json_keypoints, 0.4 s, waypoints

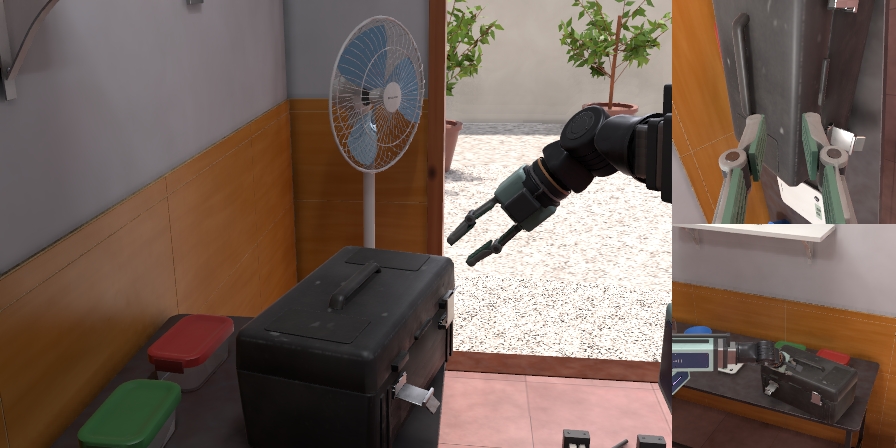R 498 406 264, 14 71 -69, -12 -68 -72, 29. Base. Camera -563 399 625, 94 17 -30, 17 -98 -3
{"arm": {"points": [480.9, 320.3, 347.2, 500.6, 422.1, 282.0, 494.8, 389.1, 246.9]}, "base": [0.0, 0.0, 0.000]}

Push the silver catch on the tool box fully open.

{"arm": {"points": [552.7, 283.5, 270.1, 576.6, 392.2, 219.1, 570.4, 364.3, 179.9]}, "base": [0.6, 0.0, 0.000]}
